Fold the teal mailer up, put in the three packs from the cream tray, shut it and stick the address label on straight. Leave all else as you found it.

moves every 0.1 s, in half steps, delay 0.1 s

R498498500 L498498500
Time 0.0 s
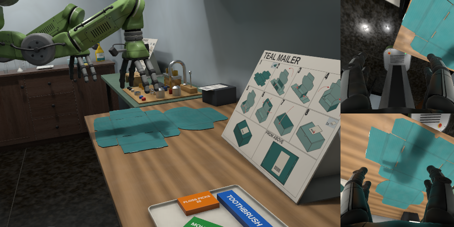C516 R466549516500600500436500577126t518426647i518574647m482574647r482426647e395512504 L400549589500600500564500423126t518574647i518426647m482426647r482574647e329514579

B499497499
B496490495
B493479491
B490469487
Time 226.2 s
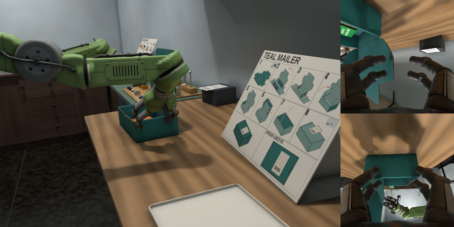C516 R478571496474571566407500463078t519453647i518547647m482547647r482453647e419515437 L473553577581550469535500593046t518531631i518469631m482470631r482531630e362524547

hold
R500498500
hold
hold
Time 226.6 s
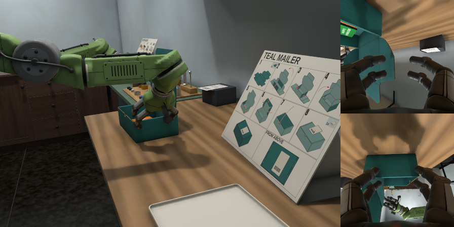C516 R478571496474571566407500463078t519453647i518547647m482547647r482453647e419515437 L472553577581550469535499593046t518531631i518469631m482470631r482531630e362524547

R498496498
hold
hold
R496510504
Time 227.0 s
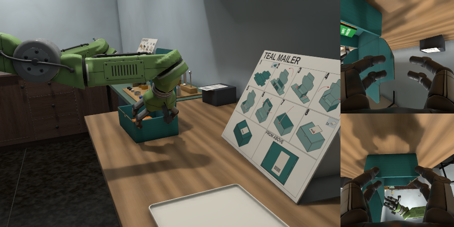C516 R478571496474571566407500464078t519453647i518547647m482547647r482453647e419515437 L472553577581550469535499593046t518531631i518469631m482470631r482531630e362524547

R494520508 L500498496
R494520506 L509498477498500504500
R494520500 L518498459496500506500
R494528498r500498500 L521500451496500508500
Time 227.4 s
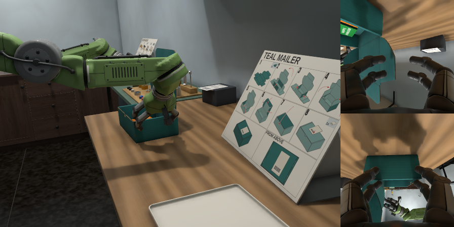C516 R478573497475571566407500464078t519453647i518547647m482548646r482454646e420515437 L473553575581550469536500593046t518531631i518469631m482470631r482531630e362524546

R494534498 L523502451496498508500
R492534498m500498501 L520502459498490508500
Rr500496501 L512504469500480506500
Rm500496502 L503502480500468504500
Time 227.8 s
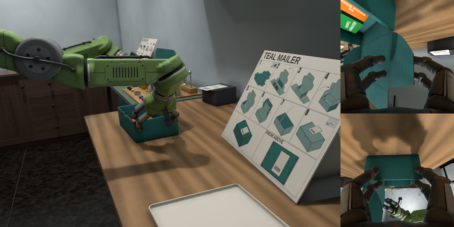C516 R478573497474569567407501464077t519453647i518547647m482549645r482456646e421514438 L477553565579554471532504595046t518531631i518469631m482470631r482531630e364524541

Rr500494501 L495502488502460502500
Rm500495502 L491502490504458502500
Rm500495502r500493501 L489504489504456502500
Rm500494503 L487506481504456502500t501498499m500499500
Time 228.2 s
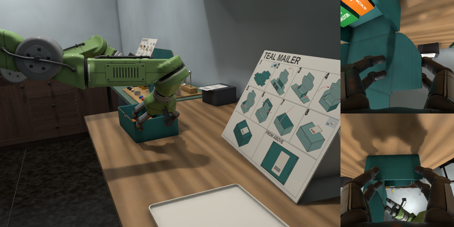C516 R478573497474569568407501464077t519453647i518547647m482549646r482456646e422514438 L476553562582557494505503600047t518532631i518469631m482469630r482531630e357529532

Rr500492502 L482510471502458502500
L484516461502468500500t501497499
Rm500494502r500492501 L487520453502482500500m500499501
Rr500491501 L493524450t500496499
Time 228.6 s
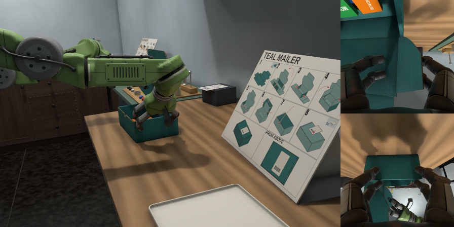C516 R478573497474569567407500464077t519453647i518547647m482548647r482455647e422514438 L472555556580557520475501597047t519533631i518469631m482469630r482531630e349533522

Rm500494501r500491500 L497526450500502500500
L507530452498508500500
Rr500491500 L517532455496514502500m500501500
Rr500491500 L532526462496516504500t499499500r500490499
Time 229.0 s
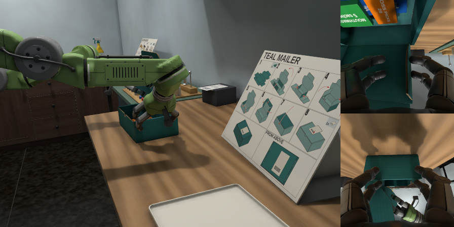C516 R478573497474569567407500464077t519453647i518547647m482547647r482454647e422514437 L471560546581556518477501597044t519529630i518469631m482468631r482539632e347534520

Rr500491500 L545518473496518506500t499501501r500490499
L547512487495514512500t500502501r500491499
L538508498493508514500
Rr500490500 L504502500498500504500
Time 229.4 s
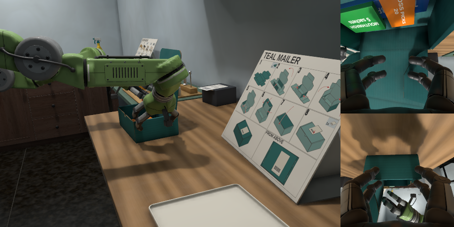C516 R478573497474569568407500464077t519453647i518547647m482547647r482454647e422514438 L479563541579561508487504599045t518530631i518469631m482469631r482529630e357531522

Rm500494501 L468500498505494490500
Rr500489500 L449498487507494486500
R490530499m500493501r500488500 L447498477505496490500r500501500
R488510497 L446498473506498492500r500502500
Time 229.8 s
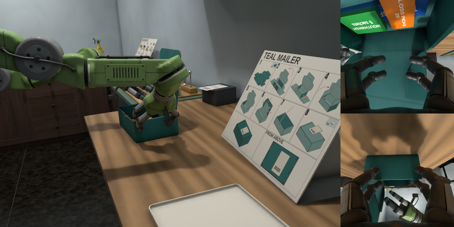C516 R478573497474569568407500464077t519453647i518547647m482548647r482454647e422514438 L473562539581557511485502599045t519531631i518469631m482469631r482527630e348534519

R482488493 L448494469508500496500r500503501
R465482488r500493499 L452470471521508511500r500503501
R447482481m500503500r500502500 L456438472536516528500
R434492476500500500500m500505499r500508500 L458424472542520536500
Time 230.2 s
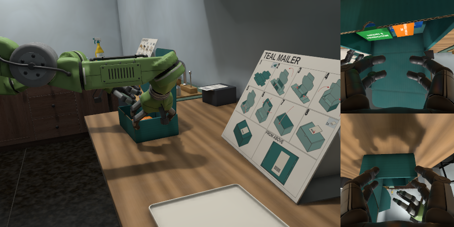C516 R474571495474571566407500464077t519453647i518547647m482542648r482444647e415518436 L463560533581556515486493599046t519531631i518469631m482469631r482529631e335536516

R439500478r500508500 L466424474544524537500r500501500
R461504486r500506500 L485428479542530536500
L505434482538534534500
Rm500501500 L523438485534540532500
